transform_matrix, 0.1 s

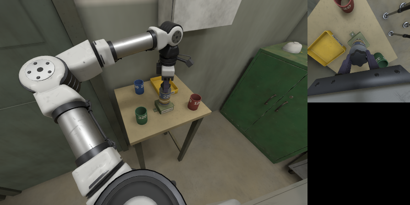R 658 -187 148, 0 0 -100, -96 29 0, 42. Camera 248 -21 498, 67 -18 -72, -26 -97 0
matrix: -0.289 -0.957 0.001 0.658 -0.957 0.289 0.002 -0.187 -0.002 -0.001 -1.000 0.148; gripper: 0.042

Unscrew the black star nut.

matrix: -0.291 -0.957 0.010 0.658 -0.957 0.291 0.000 -0.187 -0.002 -0.010 -1.000 0.152; gripper: 0.057
